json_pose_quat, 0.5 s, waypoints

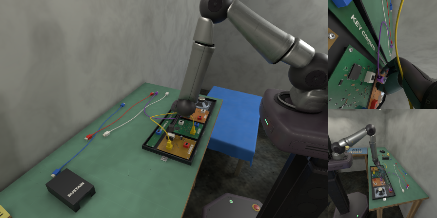R 442 -170 29, -40 -62 -68, 84 -54 0, 16, tips 15 25 125, 15 69 126, 6 43 75, -10 40 66, -21 39 60. Base. Camera 362 635 557, 19 -82 -53, -97 -25 4
{"arm": {"position": [0.442, -0.170, 0.029], "rotation": [0.191, 0.804, 0.440, -0.351], "gripper": 0.016, "thumb": [0.015, 0.025, 0.125], "index": [0.015, 0.069, 0.126], "middle": [0.006, 0.043, 0.075], "ring": [-0.010, 0.040, 0.066], "little": [-0.021, 0.039, 0.060]}, "base": [0.000, 0.000, 0.000]}

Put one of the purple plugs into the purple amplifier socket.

{"arm": {"position": [0.443, -0.170, 0.028], "rotation": [0.192, 0.804, 0.440, -0.350], "gripper": 0.017, "thumb": [0.015, 0.024, 0.125], "middle": [0.006, 0.043, 0.074], "little": [-0.021, 0.039, 0.059]}}
